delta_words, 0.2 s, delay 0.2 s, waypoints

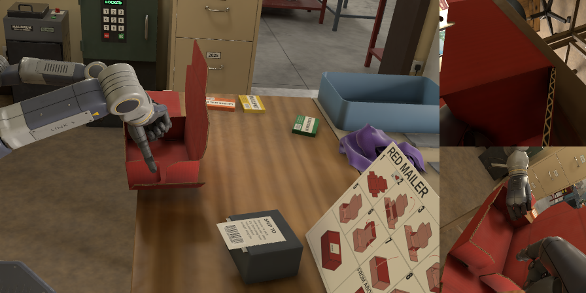R -94 534 917, 33 94 10, -10 -7 99, 71, tips 16 -12 123, 15 106 124, 7 43 74, -10 41 66, -21 39 60. L -80 626 1219, 89 40 23, -25 0 97, 0, tips 16 -37 106, 20 -51 106, 7 -45 62, -10 -43 55, -22 -42 51. Base. Camera 675, 4 49 87, 100 -9 0

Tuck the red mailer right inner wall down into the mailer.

R left 3 up 6 near 94 tipaway 1 tipleft 1 close 1t500501500i500499500m500500500r500500499l500500499 L right 1 down 7 near 2 cw 1 tipright 1t504482489i503516488m500500500r500500500l501501501 B500500500
